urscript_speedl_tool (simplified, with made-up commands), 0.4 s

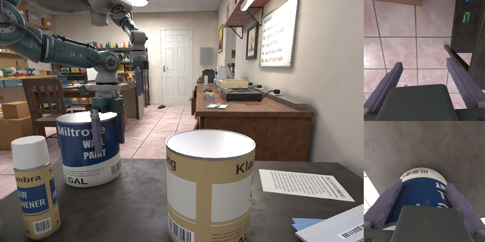R -208 210 612, -3 100 1, -45 -1 -89, 80. L -185 99 999, 0 100 0, 2 0 -100, 80. Camera 1006, 0 23 97, 100 1 0

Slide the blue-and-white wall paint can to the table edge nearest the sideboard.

right: speedl(in_tool([-0.058, -0.009, 0.003, -0.01, 0.00, -0.06]), a=5)
right: rq_move(0)
left: speedl(in_tool([0.000, 0.000, 0.000, 0.00, 0.00, 0.00]), a=5)
left: rq_move(0)
